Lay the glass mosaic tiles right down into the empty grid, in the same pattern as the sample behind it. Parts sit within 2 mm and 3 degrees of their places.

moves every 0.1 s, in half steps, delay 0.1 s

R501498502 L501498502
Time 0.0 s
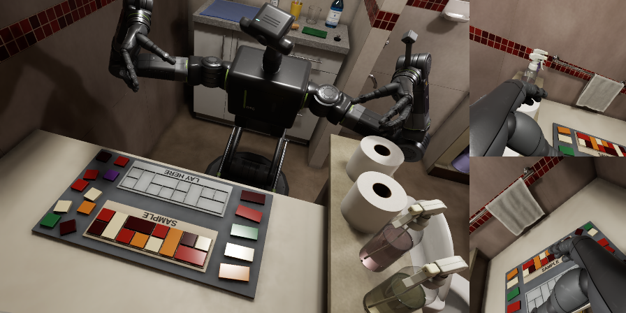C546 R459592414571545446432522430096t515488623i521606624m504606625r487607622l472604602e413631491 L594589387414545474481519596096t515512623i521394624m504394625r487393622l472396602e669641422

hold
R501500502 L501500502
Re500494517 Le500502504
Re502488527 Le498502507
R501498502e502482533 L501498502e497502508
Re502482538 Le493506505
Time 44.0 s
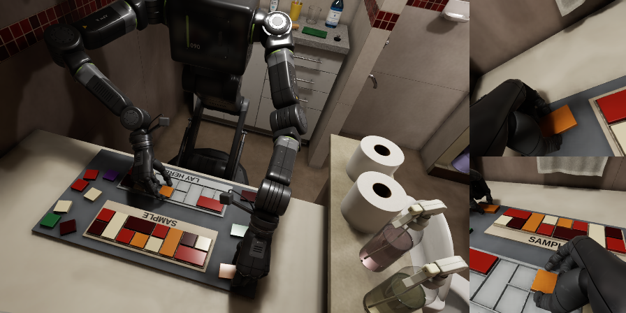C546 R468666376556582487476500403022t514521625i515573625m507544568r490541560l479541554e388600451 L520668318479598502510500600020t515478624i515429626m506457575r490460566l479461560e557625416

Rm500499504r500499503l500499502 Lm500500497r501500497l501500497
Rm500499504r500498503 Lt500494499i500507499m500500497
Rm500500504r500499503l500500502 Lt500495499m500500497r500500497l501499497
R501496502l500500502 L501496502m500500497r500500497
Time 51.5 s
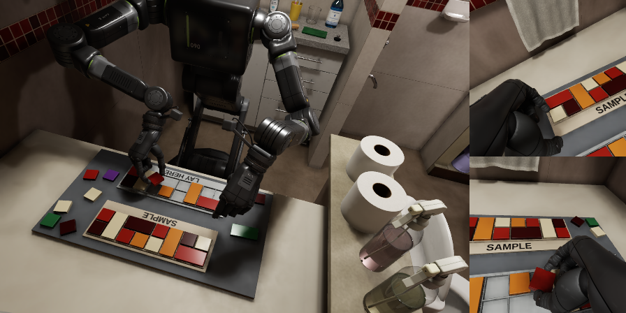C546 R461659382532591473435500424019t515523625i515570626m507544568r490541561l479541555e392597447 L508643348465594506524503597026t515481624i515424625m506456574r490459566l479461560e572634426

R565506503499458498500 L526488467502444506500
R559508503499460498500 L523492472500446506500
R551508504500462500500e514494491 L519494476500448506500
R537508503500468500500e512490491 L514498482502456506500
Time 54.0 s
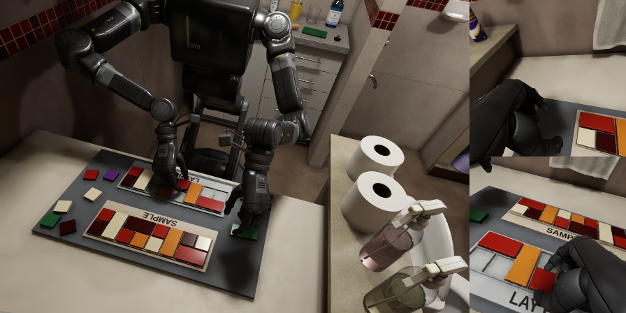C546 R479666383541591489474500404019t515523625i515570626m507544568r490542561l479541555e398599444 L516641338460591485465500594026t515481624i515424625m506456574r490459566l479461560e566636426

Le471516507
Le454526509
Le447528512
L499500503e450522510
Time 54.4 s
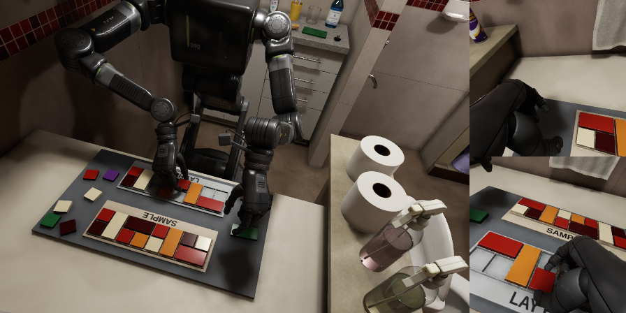C546 R479666383541591489474500404019t515523625i515570626m507544568r490542561l479541555e398599444 L515641338460591485465500594026t515481624i515424625m506456574r490459566l479461560e559640427

Le470510505
hold
hold
hold
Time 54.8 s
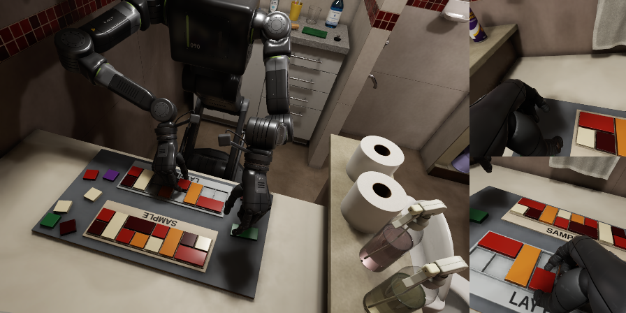C546 R479666383541591489474500404019t515523625i515570626m507544568r490542561l479541555e398599444 L516641338460591485465500594026t515481624i515424625m506456574r490459566l479461560e555642428

Rt501503499i500496499
Rt500501500i500499500
Rt500499500i500501500
Rt500499500i500502500
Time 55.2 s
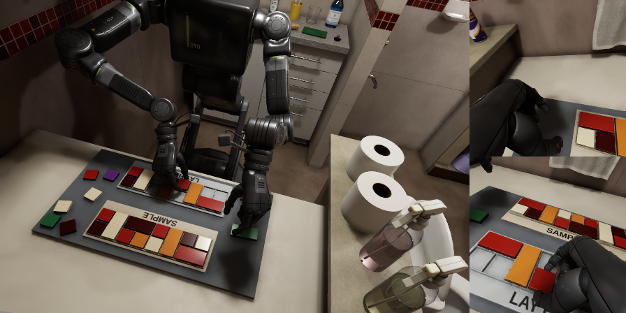C546 R479666383541591489474500404020t515522625i515571626m507544568r490542561l479541555e398599444 L515641338460591485465500594026t515481624i515424625m506456574r490459566l479461560e555642428

Rt500498500i500502500
Rt500497500i500503500
Rt500496500i500503500m500500502r500500502l500500502
Rt500498500m500500504r500499503
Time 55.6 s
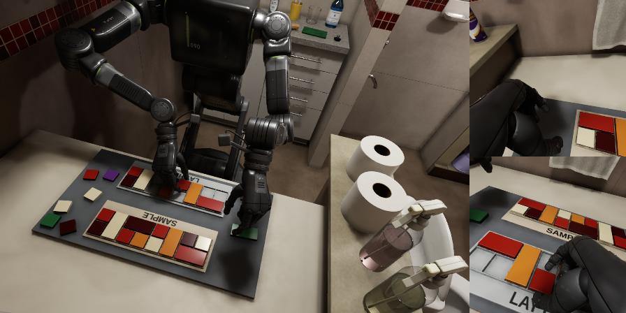C546 R479666383541591489474500404024t515520625i515574626m507544568r490542561l479541555e398599444 L515641338460591485465500594026t515481624i515424625m506456574r490459566l479461560e555642428

Rm500500505r500498503
Rr500499503l500500502
R501494502m499500502 L502496506
R501484502m499500501 L506494517500506500500
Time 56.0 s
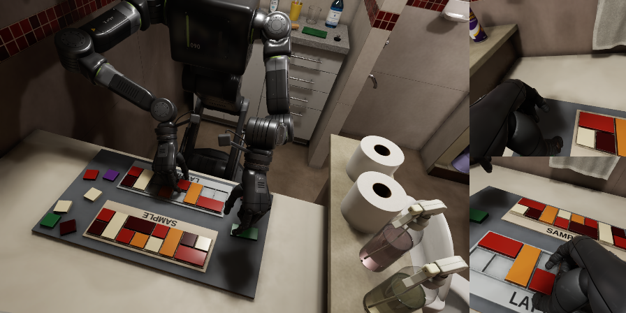C546 R479666383541591489474500404026t515518625i515575626m507544573r491540564l479540558e398599444 L515641338460591485465500594026t515481624i515424625m506456574r490459566l479461560e555642428

R493474498500502500500m500500501r500500501l500499502 L513492529500512500500
R474468488500512500500m500500501 L522496541498516501500
R453470477500522500500 L527504549498518501500
R429474465500530500500 L530514555500520500500
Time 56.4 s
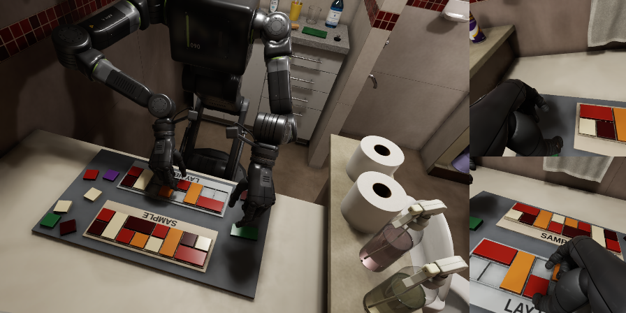C546 R476661381540591487469500405026t515518625i515575626m506544574r491540566l478540560e396597444 L519641344459590488473500596026t515481624i515424625m506456574r490459566l479461560e559644431

R409478453500534500500 L528518558502520499500
R395484444500534500500 L528522558502520499500
R388490442500536500500 L528526556500520500500
R385494441500536500500 L529530553500518500500
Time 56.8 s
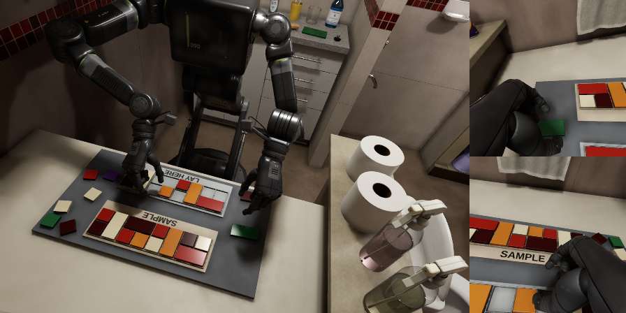C546 R455658369535591477445500416026t515518625i515575626m506544574r491540566l478539560e391594448 L525646357458591495488500599026t515481624i515424625m506456574r490459566l479461560e570650441

R385498441500536500500 L530532555500518500500
R387502440500534500500 L527534554500520500500
R388506442498536501500 L526536550500520500500
R390510441498536501500 L524538546500520500500
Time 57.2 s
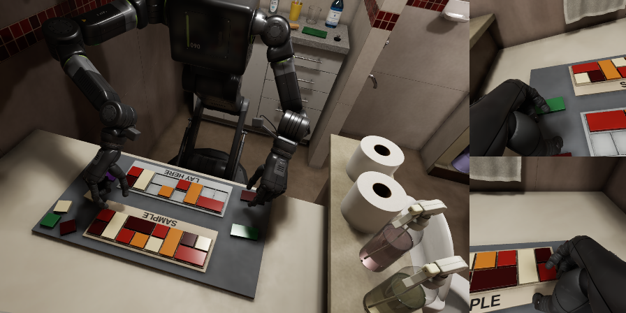C546 R434658358530591470428501430026t515518625i515575626m506544574r491540566l478539560e389595449 L530653367458591500500500600026t515481624i515424625m506456574r490459566l479461560e576653450

R401512448498536501500 L522538541500518500500
R417514457500534500500 L517534534500518500500
R433514466501530502500 L514528527500516500500
R455512477501522502500 L509522518500512500500
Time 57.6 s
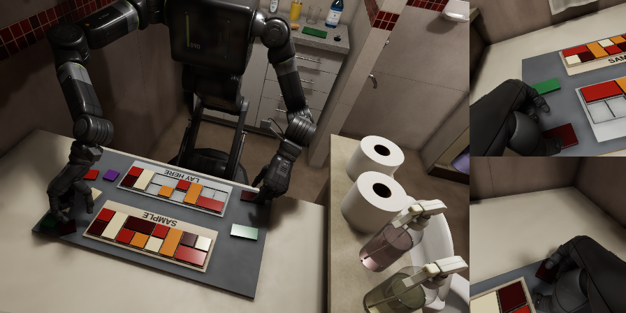C546 R415661347522591464413501450026t515518625i515575626m506544574r491540566l478539560e393597447 L535660374458591505513501599026t515481624i515424625m506456574r490459566l479461560e582655460

R471508485498516501500 L504514511500508500500
R485504495
hold
R501498502
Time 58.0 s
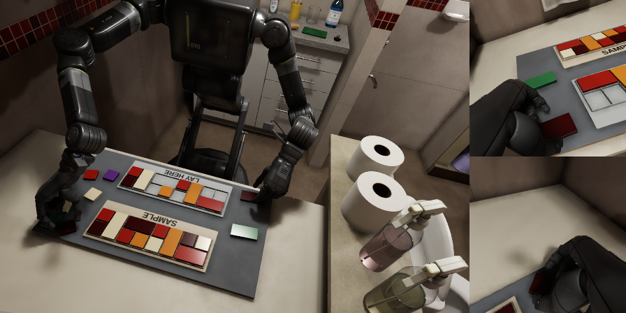C546 R410663344518591462409500458026t515518625i515575626m506544574r491540566l478539560e397599445 L536663376458591507517500598026t515481624i515424625m506456574r490459566l479461560e584655463

L501498502
hold
R499510503
R499528503500502500500
R499532503
R501520502
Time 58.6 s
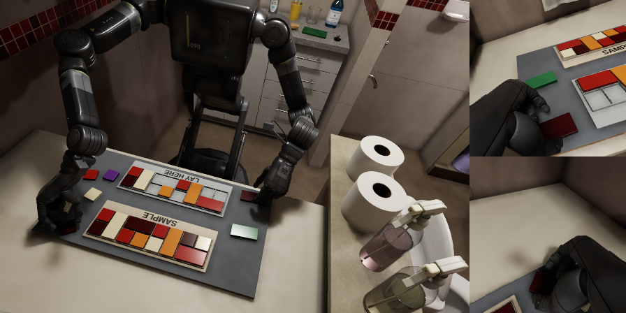C546 R410667344518591462409500459026t515518625i515575626m506544574r491540566l478539560e398602444 L536663376458591507517500598026t515481624i515424625m506456574r490459566l479461560e584655463

R499508503
hold
hold
hold
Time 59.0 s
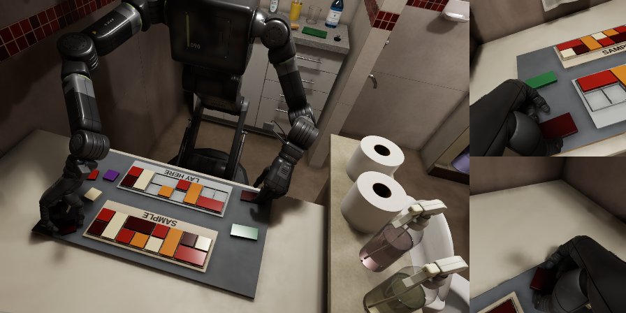C546 R410669344518591461409500459026t516519625i515575626m506544574r491540566l478539560e399602444 L536663376458591507517500598026t515481624i515424625m506456574r490459566l479461560e584655463

Rt499504500i500495500
Rt499505500
Ri500494500
Rt500506500i500494500
hold
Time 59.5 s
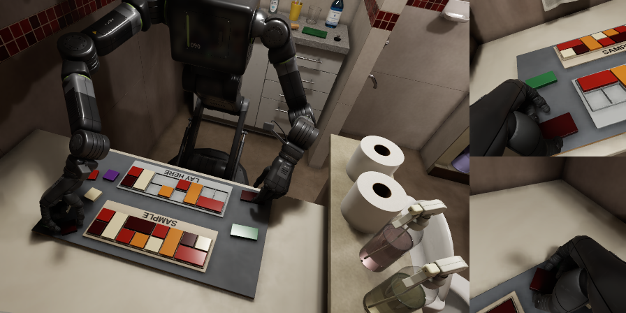C546 R410669344518591462409500459022t515520625i515571626m506544574r491540566l478539560e399602444 L536663376458591507517500598026t515481624i515424625m506456574r490459566l479461560e584655463

Rt500507500
Rt500505499i500496499
Rt500508498i501492498m500500498r499501498l501500498
R496498501m500500497r500500497
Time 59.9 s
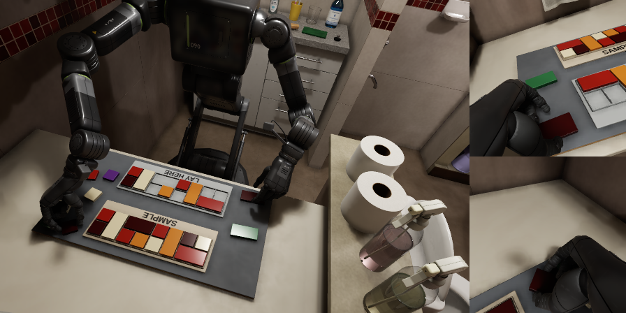C546 R410669344518591462409501459021t515520625i515568626m506544574r490540565l479539559e399602444 L536663376458591507517500598026t515481624i515424625m506456574r490459566l479461560e584655463

R496486501t500510498m500500497l501500497
R503474503499498503500t500508499i500494499m500500497r500500497
R526466512499490503500i500495499m500500497l500500498
R552468523499480503500i500494499m500500497l500500498
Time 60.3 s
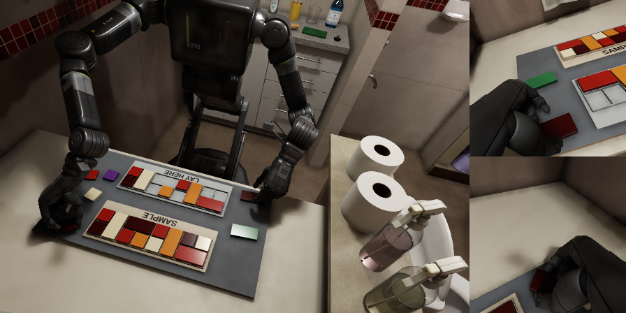C546 R411666344517591462409500458020t515521625i515568626m506544570r490540562l479540557e398601444 L536663376458591507517500598026t515481624i515424625m506456574r490459566l479461560e584655463

R579470532496474501500r500501498l500501498
R596476538496470501500r500501499e487478505
R613480543496468501500
R620482544497468503500
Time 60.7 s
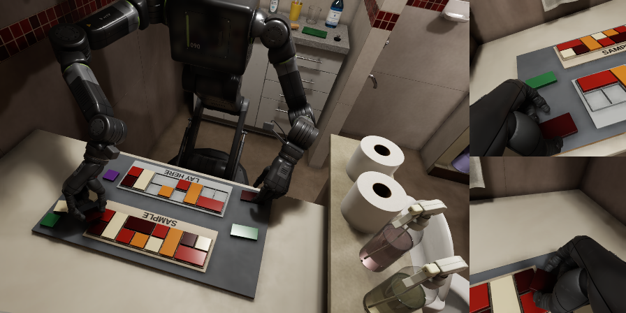C546 R427661351523590464419497442020t515522625i515568626m506544568r490541560l479541555e394597446 L536663376458591507517500598026t515481624i515424625m506456574r490459566l479461560e584655463

R626488548497468503500 L499498503
R626490548496468501500
R626494548498468501500
R624498549499468503500
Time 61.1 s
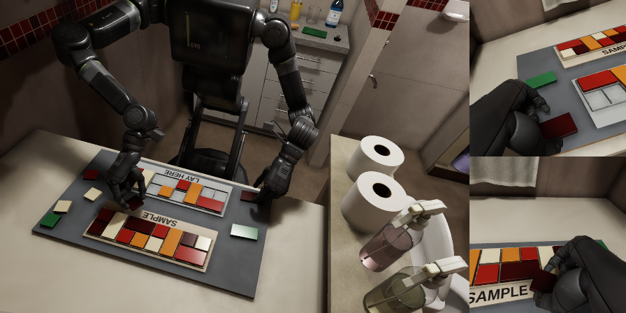C546 R453659360529590467434494425020t515522625i515569626m506544568r490541560l479541554e397595444 L536663376458591507517500598026t515481624i515424625m506456574r490459566l479461560e584655463

R624500549497466503500
R623502547496466501500
R620506544496468501500
R610508541498470501500
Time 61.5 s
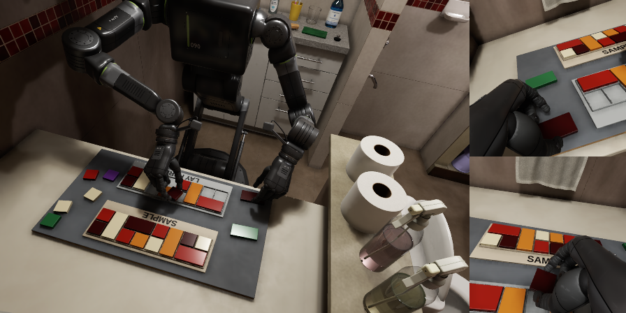C546 R478659370534590473453491412020t515522625i515568626m506544568r490541560l479541554e405596440 L536663376458591507517500598026t515481624i515424625m506456574r490459566l479461560e584655463

R593510537498470501500
R572510530498474501500
R552510523496478501500
R534506515498486501500
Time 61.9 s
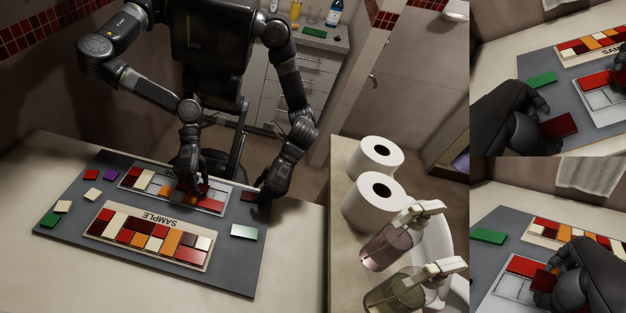C546 R497662378538590479472489405020t515522625i515568626m506544568r490541560l479541554e415599437 L536663376458591507517500598026t515481624i515424625m506456574r490459566l479461560e584655463

R514502508
R503498503500498500500
hold
hold
hold
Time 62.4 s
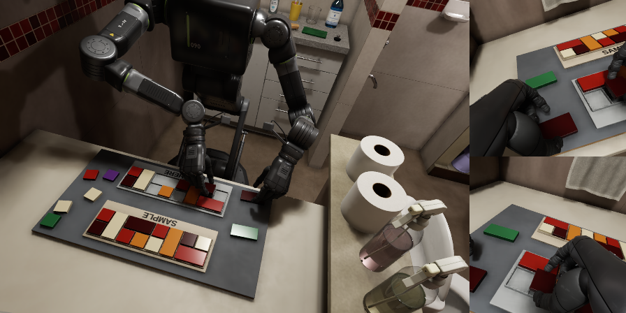C546 R499663378538590480475489404020t515522625i515568626m506544568r490541560l479541554e416599437 L536663376458591507517500598026t515481624i515424625m506456574r490459566l479461560e584655463

R498506501 L499514503
R496512501 L499528503502502499500
R496516501 L500530504
R498510501 L499516503500500500500
L499506503
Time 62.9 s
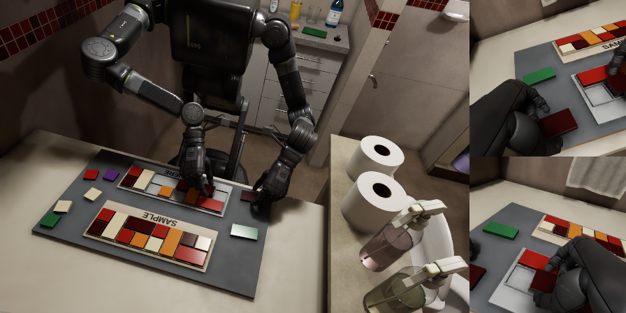C546 R499665378538590480475489404020t515522625i515568626m506544568r490541560l479541554e416601437 L536668377459591508518499598026t515481624i515424625m506456574r490459566l479461560e584655464

hold
hold
Rt500505499i501495499 Lt499498500i500503500
Rt500502500i500498500 Lt499495500i500505500
Rt500499500i500501500
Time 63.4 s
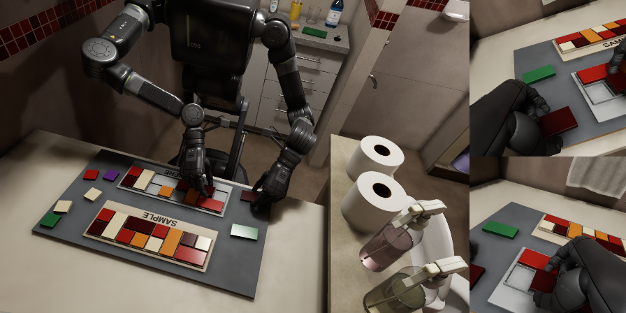C546 R499665378538590480475489404020t515522625i515569626m506544568r490541560l479541554e416601437 L536669377458591508518500598026t515481624i515425625m506456574r490459566l479461560e584656465

Rt500499500i500502500 Lt500495500i500505500
Rt500498500i500502500 Lt500495500i500505500
Rt500498500i500503500 Li500505500
R498500501t500496500i500507500m500500501r500500501l500500501 Lt500497499i501503499
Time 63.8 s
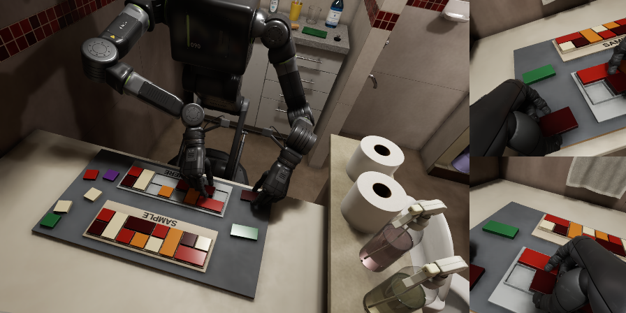C546 R499665378538590480475489404022t515520625i515570626m506544568r490541560l479541554e416601437 L536668377459591508518500598020t515478625i515429626m507456574r490459566l479461560e584656465

Rt500498500i500508500m500500502r500500502l500500502 Lt500494499i501506499m500500498r500500497l500500498
Rt500500499m500500505r500500503 Lm500500497l501500497
Rt500501500m500500505l500500502 Li500505499m500500497
R498496501t500501500i500501499r500500502 L498496501m500500497r500500497l500499498
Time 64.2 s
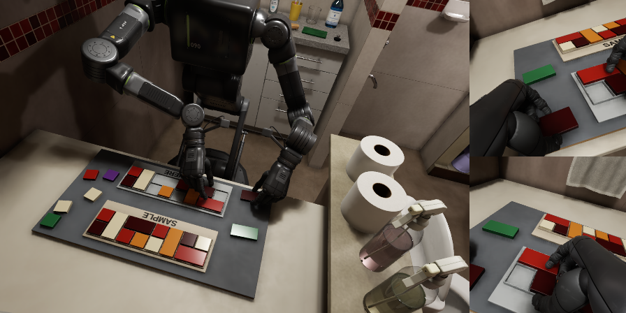C546 R499666378538590480475489404028t515517625i515577626m506544570r490541562l479541556e416601437 L536668377459591508518500598019t516478625i515430626m507456572r490459564l479461558e584656465

R498486501m500500502r500500502l500500502 L498488501m500500497l500499498
R494476502i500499500 L494476502t500495499
R475468501501502502500i500498501r500500502l500499501 L479466506498500501500r499499499
R450468498503504503500r500499501 L459466509498502501500
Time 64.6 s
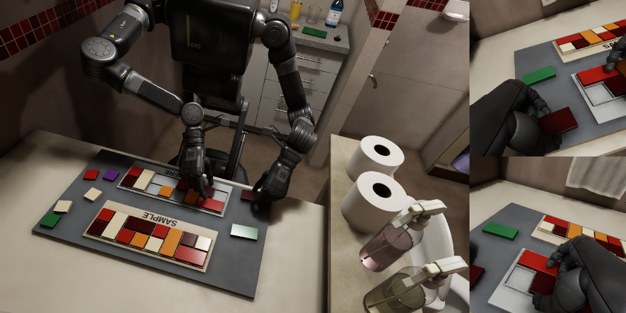C546 R499664378538590480475489404028t515518625i515578625m506543574r490541565l478540558e415600437 L536667376459591508518500598019t515477625i515430625m507456568r491459561l479460555e584655464

R418472493506508504500i500498500 L432468513496504501500
R396476492507508506500l501499501 L413472514494504500500
R379482491507508508500e428460530 L398478518
R368488491507506508500e427460534 L388482519494502502500t501494499
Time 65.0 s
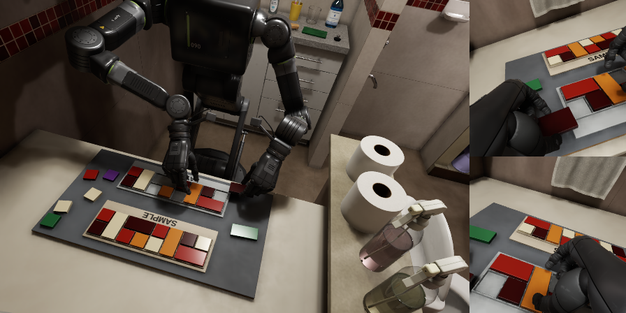C546 R481658376534592481471491405026t515518625i515575626m506543574r490540566l479539559e401592441 L521660379458591506520503598019t515477624i515430625m507456568r490459561l479460555e576657459

R365494489509506507500 L386488520494502502500i501506499m500500499r500500499l500500499
R365498489509506507500 L386494520496504501500t500493499
R365500488507508508500 L384494521494504502500
R365506489507508508500 L388500519m500500499r500499499l500499499
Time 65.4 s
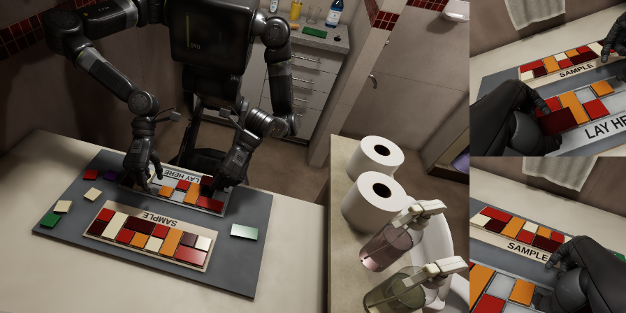C546 R457657374529595485467495406026t515518625i515575625m506543574r490540566l479539560e390587448 L501659381458590504521505598019t515477624i515430625m507456567r490459560l478460554e566660456

R370508490507508508500 L390504521494502500500e438504489
R379512491507506508500 L398506518494504500500e457496482
R399514494507506506500 L414510516e480490476
R418514493507506506500 L430512512496502501500e483490479
